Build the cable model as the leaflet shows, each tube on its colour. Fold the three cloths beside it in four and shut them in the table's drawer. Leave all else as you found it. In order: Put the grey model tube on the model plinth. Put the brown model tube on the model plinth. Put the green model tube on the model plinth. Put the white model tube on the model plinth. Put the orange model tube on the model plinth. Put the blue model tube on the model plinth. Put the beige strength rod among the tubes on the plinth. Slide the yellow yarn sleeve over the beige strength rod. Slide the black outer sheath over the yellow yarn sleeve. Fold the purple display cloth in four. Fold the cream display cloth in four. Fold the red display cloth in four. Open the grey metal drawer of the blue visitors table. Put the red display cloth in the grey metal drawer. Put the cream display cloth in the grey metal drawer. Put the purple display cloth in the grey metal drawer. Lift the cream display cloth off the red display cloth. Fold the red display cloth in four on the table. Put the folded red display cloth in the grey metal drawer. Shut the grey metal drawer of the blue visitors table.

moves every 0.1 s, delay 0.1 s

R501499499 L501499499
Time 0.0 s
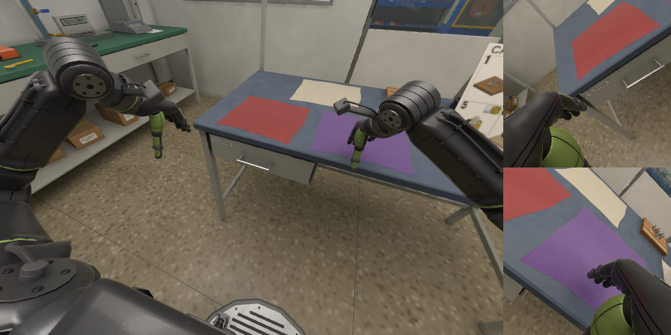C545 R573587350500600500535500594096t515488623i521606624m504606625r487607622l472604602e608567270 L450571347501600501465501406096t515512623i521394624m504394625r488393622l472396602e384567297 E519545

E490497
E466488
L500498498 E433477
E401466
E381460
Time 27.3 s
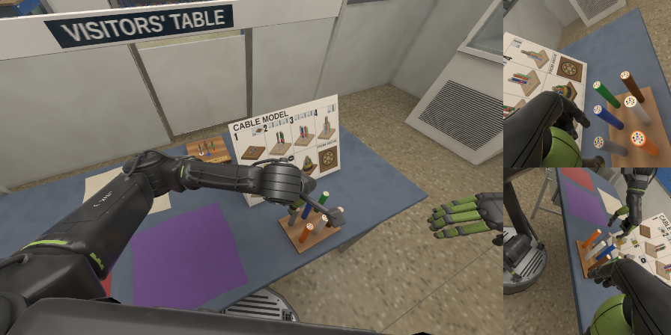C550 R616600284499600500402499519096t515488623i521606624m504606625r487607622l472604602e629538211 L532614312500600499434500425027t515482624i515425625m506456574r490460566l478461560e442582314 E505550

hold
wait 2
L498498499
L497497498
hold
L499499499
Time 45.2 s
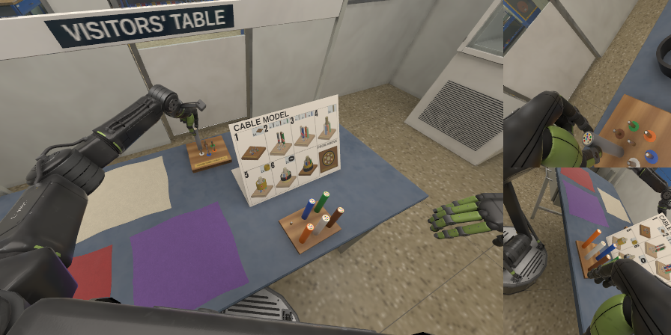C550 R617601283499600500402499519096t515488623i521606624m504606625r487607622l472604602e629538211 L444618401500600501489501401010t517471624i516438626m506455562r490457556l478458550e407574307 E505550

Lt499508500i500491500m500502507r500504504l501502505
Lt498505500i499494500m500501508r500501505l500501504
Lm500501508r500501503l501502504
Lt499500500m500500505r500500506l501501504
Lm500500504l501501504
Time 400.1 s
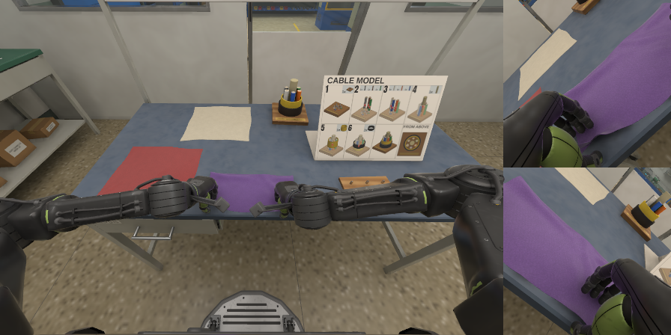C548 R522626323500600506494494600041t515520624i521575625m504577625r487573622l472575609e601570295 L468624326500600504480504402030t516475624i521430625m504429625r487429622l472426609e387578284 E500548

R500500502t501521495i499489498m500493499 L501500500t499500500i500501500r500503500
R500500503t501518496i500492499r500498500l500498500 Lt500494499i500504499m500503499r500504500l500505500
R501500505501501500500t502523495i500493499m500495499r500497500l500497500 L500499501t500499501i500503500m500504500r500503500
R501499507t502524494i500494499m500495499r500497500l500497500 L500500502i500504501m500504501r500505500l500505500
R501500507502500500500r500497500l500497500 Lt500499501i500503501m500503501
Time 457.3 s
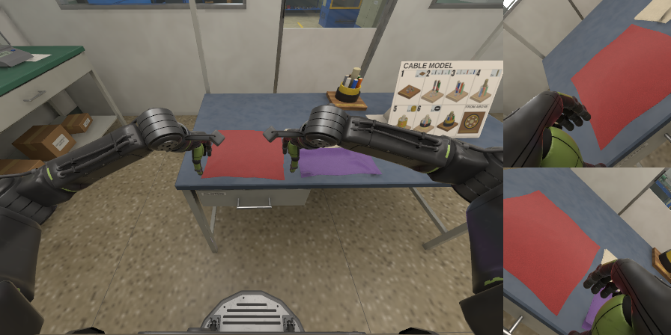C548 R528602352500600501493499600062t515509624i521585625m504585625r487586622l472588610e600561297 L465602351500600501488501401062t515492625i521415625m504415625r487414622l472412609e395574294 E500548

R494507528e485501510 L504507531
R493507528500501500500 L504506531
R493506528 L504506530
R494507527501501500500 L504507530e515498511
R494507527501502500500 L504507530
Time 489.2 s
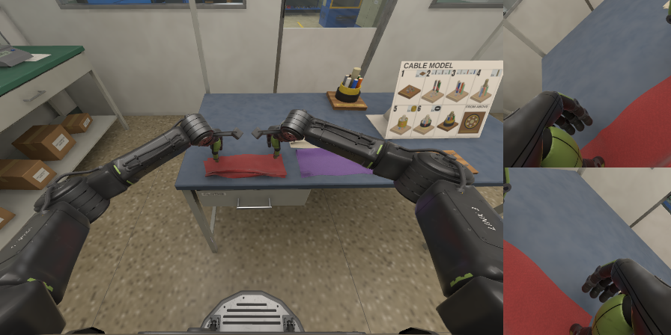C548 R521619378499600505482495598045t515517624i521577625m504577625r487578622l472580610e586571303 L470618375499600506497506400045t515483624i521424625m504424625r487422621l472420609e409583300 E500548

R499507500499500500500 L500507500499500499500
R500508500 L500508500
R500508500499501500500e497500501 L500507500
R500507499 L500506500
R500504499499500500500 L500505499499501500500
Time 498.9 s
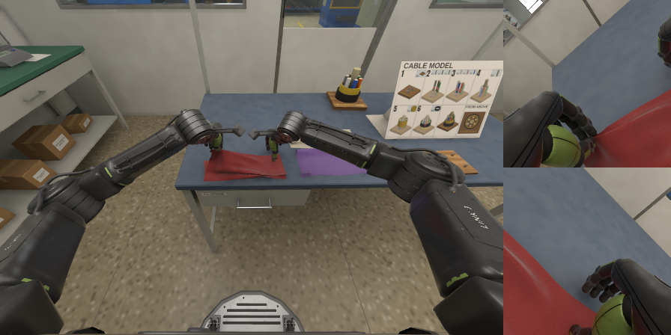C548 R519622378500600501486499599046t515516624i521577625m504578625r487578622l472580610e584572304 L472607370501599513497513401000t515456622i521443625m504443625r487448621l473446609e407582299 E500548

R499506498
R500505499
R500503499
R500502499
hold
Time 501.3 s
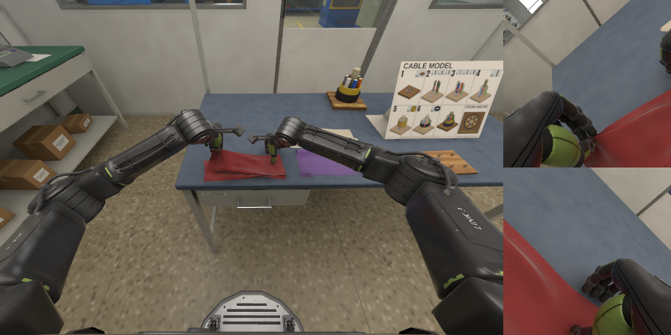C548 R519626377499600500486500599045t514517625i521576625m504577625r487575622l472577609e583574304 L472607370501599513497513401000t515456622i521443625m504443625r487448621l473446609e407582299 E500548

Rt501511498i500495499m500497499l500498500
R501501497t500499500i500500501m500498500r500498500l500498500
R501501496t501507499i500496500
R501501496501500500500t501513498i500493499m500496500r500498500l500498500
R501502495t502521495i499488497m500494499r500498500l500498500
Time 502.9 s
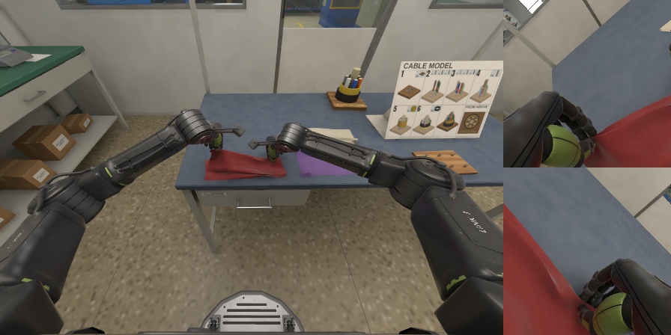C548 R519626375499600504486496599005t516541621i520559624m504563624r487560622l472562609e586575303 L472607370501599513497513401000t515456622i521443625m504443625r487448621l473446609e407582299 E500548

Rr500498500l500498500
Rt499495502
Rt499495502i500502501
hold
R501502498t500500501i500499500m500499500
R501502497501500500500t500505498i500496498m500497499r500499500
R501502496t501512495i500492497m500495498l500499500
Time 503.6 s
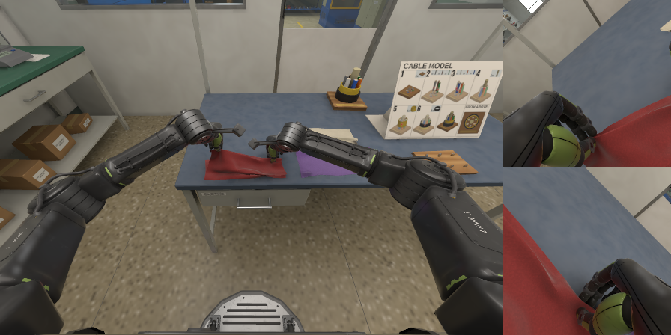C548 R519626374499600504486496599007t516540622i520560625m504563625r487558622l472560609e586575303 L472607370501599513497513401000t515456622i521443625m504443625r487448621l473446609e407582299 E500548

R500501497501500500500t501515494i500490497m500494498
R500501497502500500500
R500500497
R500500497501500500500m500496499r500498500l500499500
R501500497501500500500t501514495i499490497l500498500
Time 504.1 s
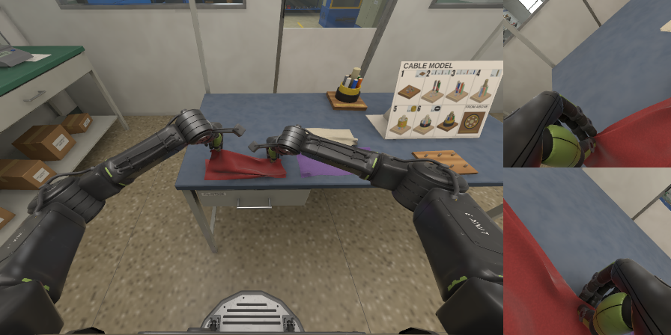C548 R519626373499600507486493599001t516543621i521558625m504559624r487557622l472559609e587576302 L472607370501599513497513401000t515456622i521443625m504443625r487448621l473446609e407582299 E500548

R501500497501500500500
R501500497501500500500i499489496m500495498r500498500
Rt502515494i500488496l500498500
Rr501497500
Rm501495498
R500500499500500500500
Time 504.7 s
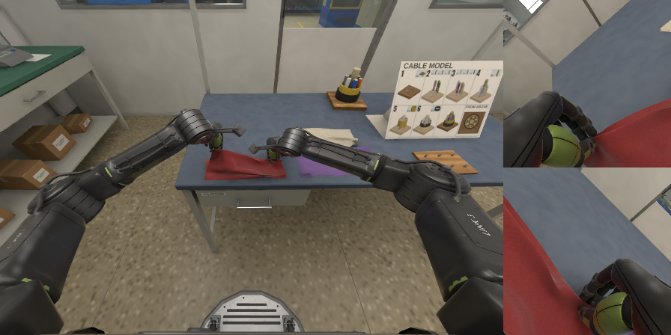C548 R520626373499600508486492599000t516543622i521558625m504559624r488555622l472555609e588576301 L472607370501599513497513401000t515456622i521443625m504443625r487448621l473446609e407582299 E500548

Rm501494498
hold
Rt501516493i499487495
R500499498
R500498498
R500496499
R500493500l500499500 L499499499
R500490499
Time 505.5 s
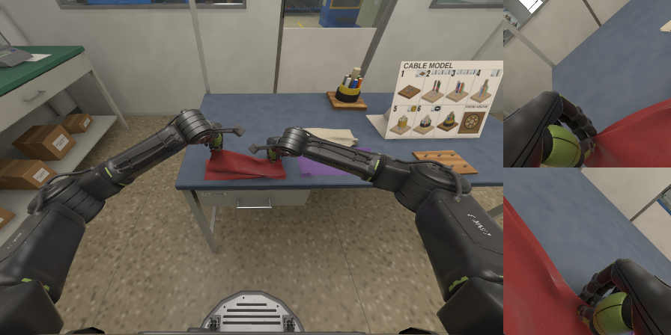C548 R520625373499600508486492599000t516543622i521558625m505558625r488554622l472555609e588575301 L472607370501599513497513401000t515456622i521443625m504443625r487448621l473446609e407582299 E500548

R500489499 L499498499
R500488499 L499498499
R500486499 L498498499
R500486499 L498499498
R501486498
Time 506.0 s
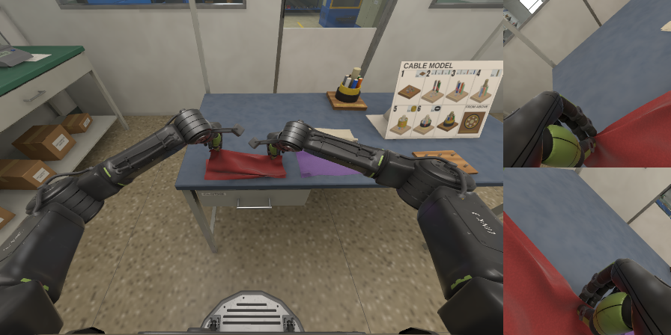C548 R520619373499600508486492599000t516543622i521558625m505558625r488554622l472554609e588573302 L471607370501599513497513401000t515456622i521443625m504443625r487448621l473446609e406582299 E500548

R501486498 L499499499
R501485499 L499499499
R501486499 L498499499
R501486498
R501487499 L499498499
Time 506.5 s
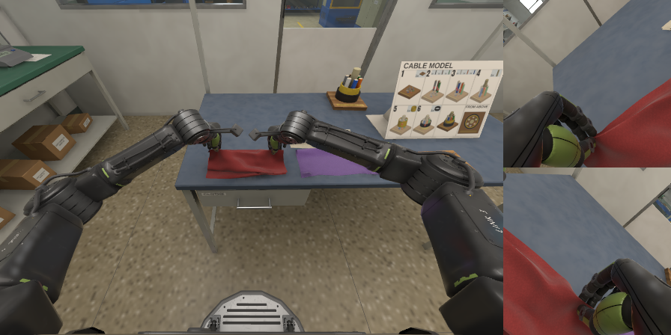C548 R520613372499600508486492599000t516543622i521558625m505558625r488554622l472554609e589570302 L471607370501599513497513401000t515456622i521443625m504443625r487448621l473446609e406582298 E500548

R501489499
R501492499 L499499499
R500494499e501494501
R500496499 Le499497501
hold
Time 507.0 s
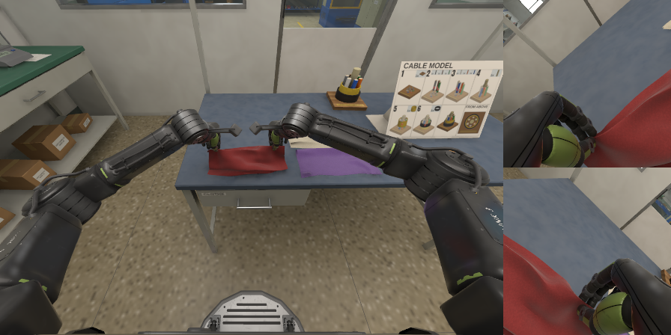C548 R520608372499600508486492599000t516543622i521558625m505558625r488554622l472554609e590567303 L470607370501599513497513401000t515456622i521443625m504443625r487448621l473446609e405581298 E500548

L500498499
hold
hold
hold
hold
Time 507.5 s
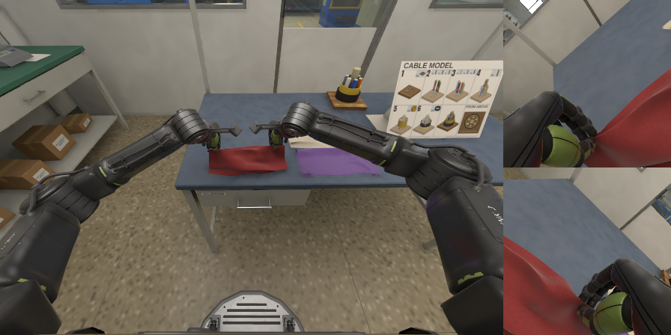C548 R520608372499600508486492599000t516543622i521558625m505558624r488554622l472554609e590567303 L470607370501599513497513401000t515456622i521443625m504443625r487448621l473446609e405581298 E500548

hold
hold
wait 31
R500496500501500500500 L500496500
R500493501 L500493501501500500500
R500489502502500500500 L500489502502500500500
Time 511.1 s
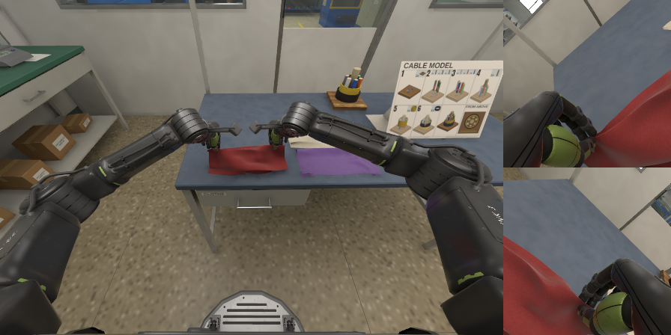C548 R520607372499600509486491599000t516543622i521558625m505557624r488554622l472554609e590566303 L470606370501599514497514401000t515456622i521443625m504443625r487448621l473446609e405580299 E500548

R500486502502500500500 L500486502503500500500
R500483503503500501500 L500482504503500500500
R500480504504500501500 L500481504503500501500
R500479505504500500500 L500480505504500501500
R499479505504500500500 L500479505504500500500
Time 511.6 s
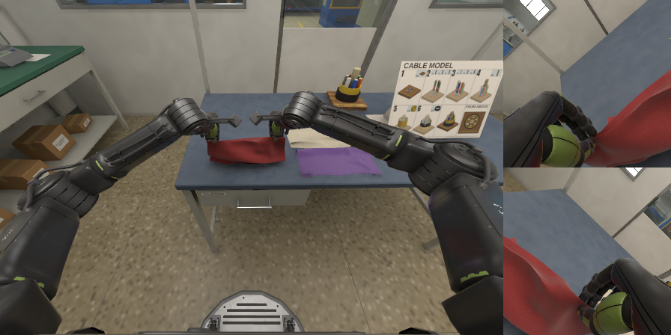C548 R520598375498599515486485598000t516543622i521558625m505557624r488554622l472554609e590564303 L470597373500598520497520402000t515456622i521443625m504443625r487448621l473446609e406577300 E500548

R499479505504500500500 L500479505504500500500
R500479505504500500500 L500479505504500500500
R500479505503500500500 L499479505504500500500
R500480505503500500500 L499480504503500500500
R499482504504500500500 L500482504503500500500
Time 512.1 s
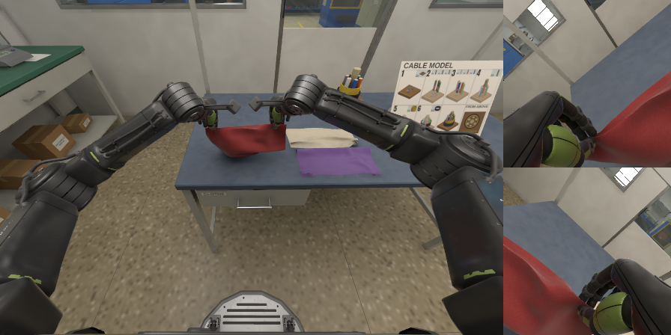C548 R520587378498598521486479597000t516543622i521558625m505558624r488554622l472554609e589560304 L470587376500597526497526403000t515456622i521443625m504443625r487448621l473446609e407574302 E500548

R499484503 L500483504503500500500
R500486502503500500500 L500486503503500500500e500493502
R500488502 L500488502e500493502
R500491501502500500500 L499491501501500500500e501495502
R500493501 L500494500501500500500
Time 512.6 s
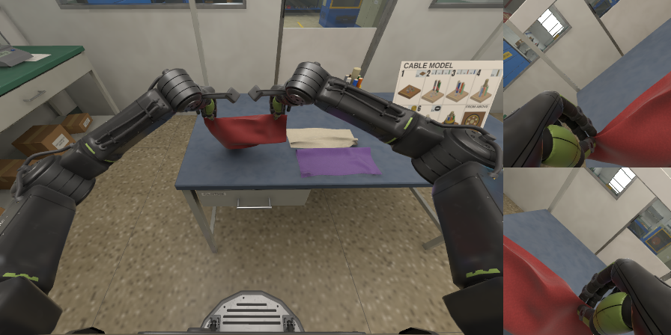C548 R520581380499597525486475596000t516543622i521558625m505558624r488554622l472554609e588557305 L470580378500596530497530405000t515456622i521443625m504443625r487448621l473446609e407570303 E500548

R500496500 L500496500
hold
hold
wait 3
R500499498500500502500e502499499 L501497498
R501500498500500503500e504500498 L501495498501500501500
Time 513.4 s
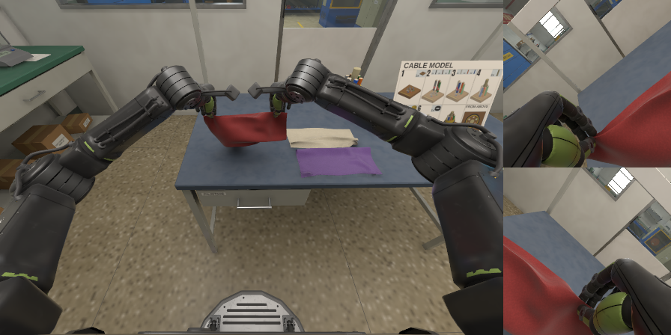C548 R519580381498597526486474596000t516543622i521558625m505558624r488554622l472554609e588557305 L470579379500595530497530405000t515456622i521443625m504443625r487448621l473446609e407570303 E500548

R501500499500500505500 L502492498501500502500
R501502498499500506500 L503490498501500502500
R501502498499500508500 L504488498502500502500
R501503498499500509500 L504486498502500503500
R501503498499500510500 L504485497502500503500
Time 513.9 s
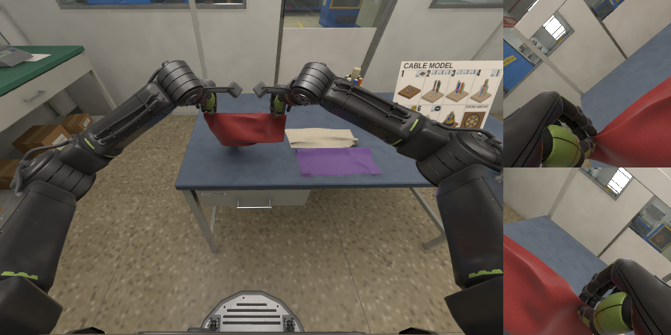C548 R519582380487596525489474596000t516543622i521558625m505558624r488554622l472554609e592560303 L471575378497595533496532406000t515456622i521443625m504443625r487448621l473446609e409567305 E500548

R501504498499500510500 L504485497502500503500
R499503498500500510500 L504486498502500503500
R498503497500500511500 L504485498502500503500
R498503497499500510500 L505486497502500503500
R498503496499500510500 L505486497502501503500
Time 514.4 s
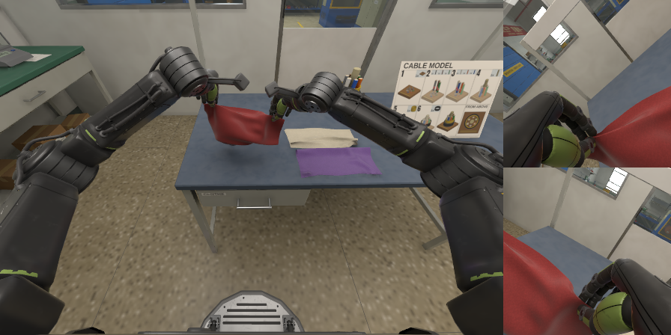C548 R519584380469592524494473596000t516543622i521558625m505558624r488554622l472554609e595566300 L473568378492593536494536407000t515456622i521443625m504443625r487448621l473446609e412563307 E500548

R497503496499500510500 L505486497502501503500
R497503496499500510500 L505486496502500503500
R496502496499500510500 L506486496502500503500
R496502496500500510500 L506486497502500503500
R496502496500500510500e505506495 L505486497502500502500
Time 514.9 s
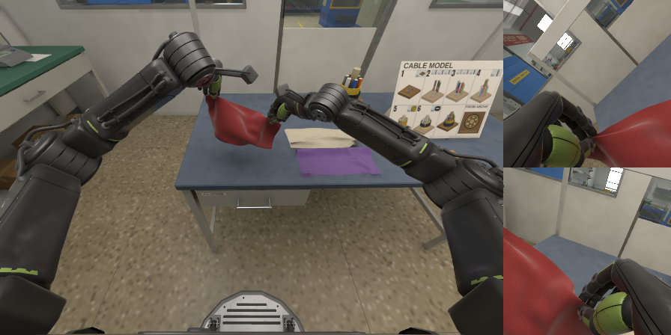C548 R516586378454586522498474597000t516543622i521558625m505558624r488554622l472554609e597570297 L475561376488591539491538408000t515456622i521443625m504443625r487448621l473446609e414560308 E500548

R495503496499500510500e503507496 L505486496503501503500
R494502496499500510500 L506486496503501503500
R493502496499500510500 L506486497502500503500e507489503
R492502496499500510500 L506486497502500503500e507489503
R492501496499500510500 L506487497502501503500e505490502
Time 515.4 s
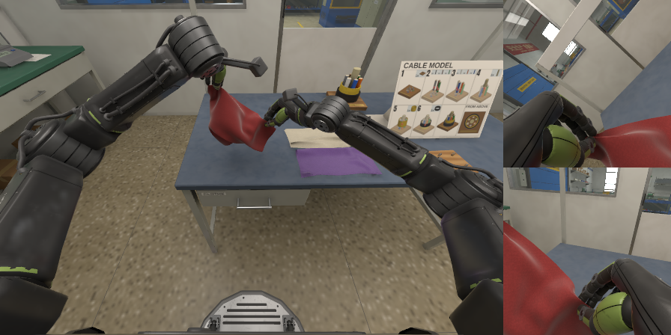C548 R513587377438575521503476597000t516543622i521558625m505558624r488554622l472554609e599576294 L478554375483588543488542410000t515456622i521443625m504443625r487448621l473446609e418554310 E500548

R492502496499500509500 L505489497502501503500
R493500497500500508500 L504488498502500502500
R493500497500500506500 L504491498502500502500
R494500498500500505500 L504493498
R496500498500500504500 L502494498501500502500
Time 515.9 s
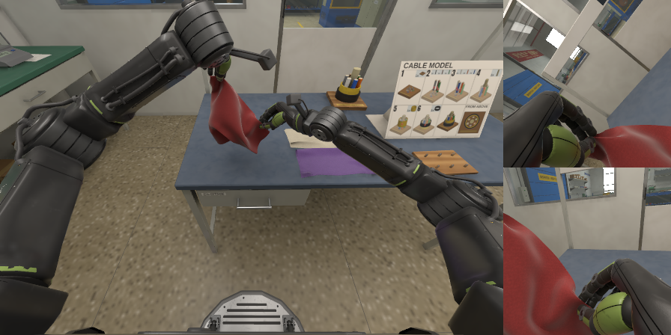C548 R508587375427566520507477597000t516543622i521558625m505558624r488554622l472554609e598581293 L481548375479586547486544412000t515456622i521443625m504443625r487448621l473446609e421550311 E500548

R498500498500501503500 L501495498
hold
R499499499
hold
hold
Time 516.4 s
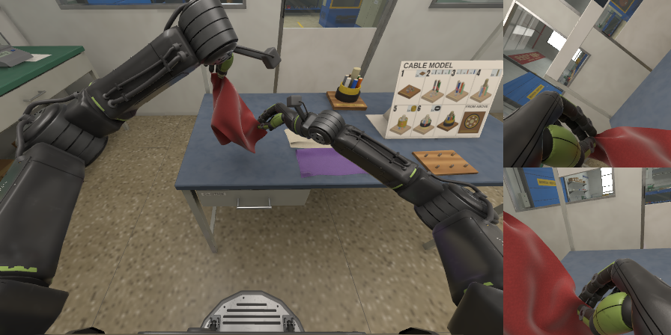C548 R508588375425563521508478597000t516543622i521558625m505558624r488554622l472554609e598582292 L482547374478585547485545412000t515456622i521443625m504443625r487448621l473446609e421550311 E500548

hold
hold
R499499499
hold
hold
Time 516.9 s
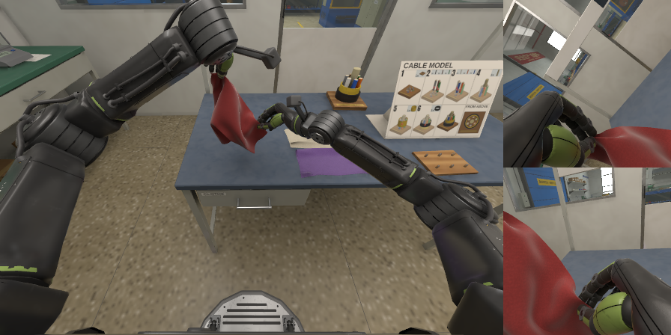C548 R507588375425563521508478597000t516543622i521558625m505558624r488554622l472554609e598582292 L482547374478585547485545412000t515456622i521443625m504443625r487448621l473446609e421550311 E500548

hold
R499498499
hold
hold
hold
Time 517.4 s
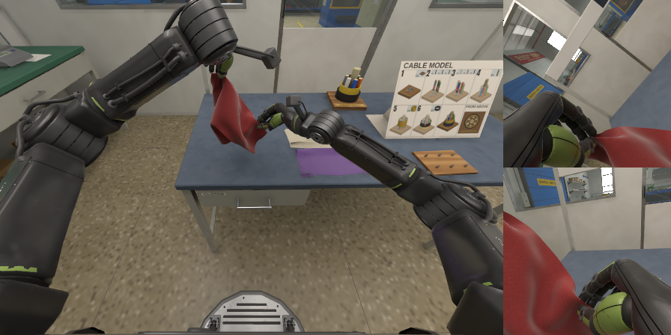C548 R507587375425563521508478597000t516543622i521558625m505558624r488554622l472554609e598582293 L482547374478585547485545412000t515456622i521443625m504443625r487448621l473446609e421550311 E500548

hold
hold
hold
hold
hold
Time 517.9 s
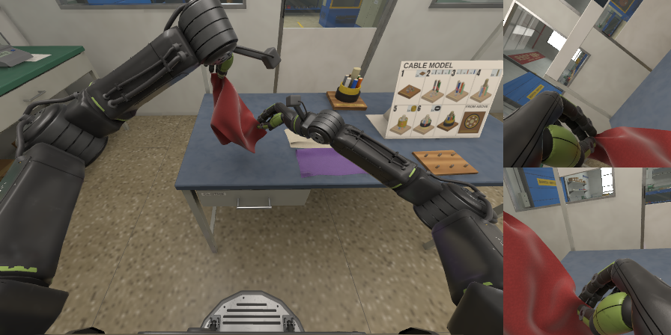C548 R507587375425563521508478597000t516543622i521558625m505558624r488554622l472554609e598582293 L482547374478585547485545412000t515456622i521443625m504443625r487448621l473446609e421550311 E500548

hold
Rt501511496i499491497m500497499r500500499l500502500
Rt500501500i500497499m499499500r500503499l500505500
Rt499493502i500501500m499502501r500506500l500507500
Rt499491502i500502500
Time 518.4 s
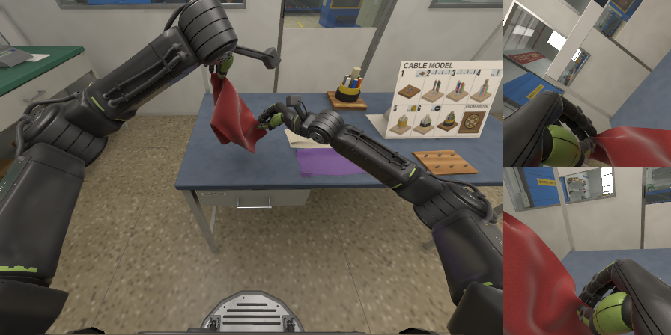C548 R507587375425563521508478597001t516542623i521558625m504558625r488554621l472556609e598582293 L482547374478585547485545412000t515456622i521443625m504443625r487448621l473446609e421550311 E500548

Rt500491501i500502500
Rt500496500
hold
Rt500496500i500504500m500505500r500505500l501505500
Ri500505500r500506500l501506500
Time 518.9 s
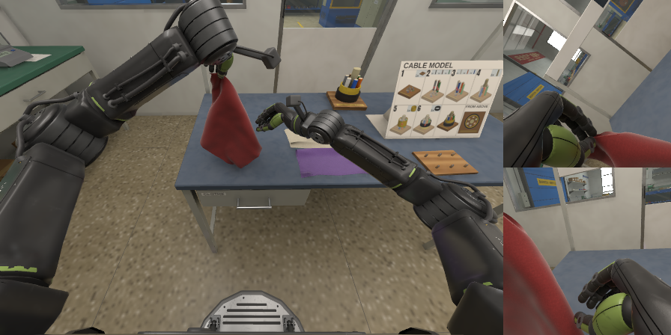C548 R507587375425563521508478597011t515533624i521560625m504559625r488560622l472562609e598582293 L482547374478585547485545412000t515456622i521443625m504443625r487448621l473446609e421550311 E500548

hold
Rl500502500
Rt500496500i500504500m500504500r500504500l500504500
Rt500494500i500505500m500506500r500505499l500505500
Ri500505500
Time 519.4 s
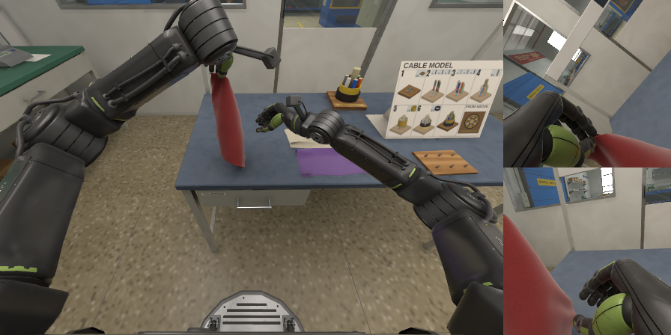C548 R507587375425563521508478597023t515528624i521566625m504566625r488567622l473569609e598582292 L482547374478585547485545412000t515456622i521443625m504443625r487448621l473446609e421550311 E500548

hold
Rt500496500i500504500m500504500r500504500l500504500
Rt500495500i500505500m500505500r500506500l500506500
Rt500495500
Ri500503500
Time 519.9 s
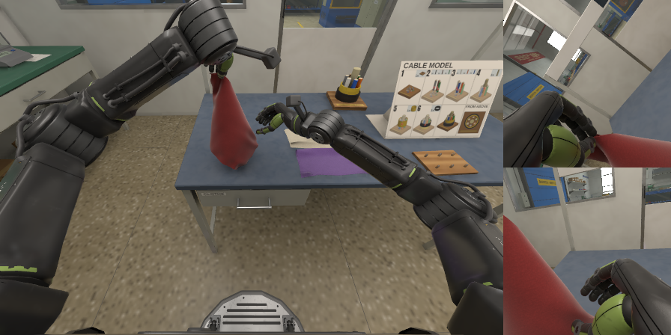C548 R507587375425563521508478597038t515521624i521573625m504574626r488574621l473576609e598582292 L482547374478585547485545412000t515456622i521443625m504443625r487448621l473446609e421550311 E500548

hold
hold
Rt500496500i500504500m500504500r500504500l500504500
Rt500495500i500505500m500506500r500505500
Rl500504500
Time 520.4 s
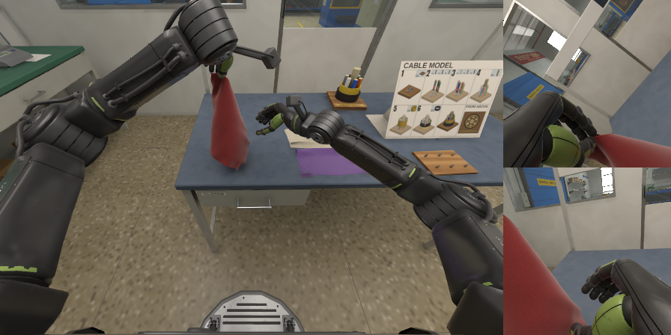C548 R507587375425563521508478597045t515517624i521577625m504577626r488578621l473580609e598582292 L482547374478585547485545412000t515456622i521443625m504443625r487448621l473446609e421550311 E500548

hold
hold
hold
hold
hold
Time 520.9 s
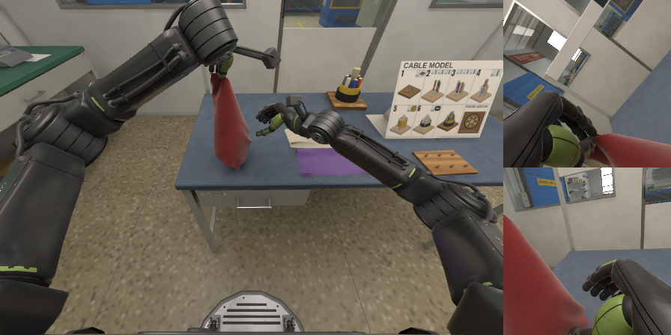C548 R507587375425563521508478597052t514514624i521580625m504581626r488581621l473582609e598582292 L482547374478585547485545412000t515456622i521443625m504443625r487448621l473446609e421550311 E500548

hold
hold
hold
hold
hold
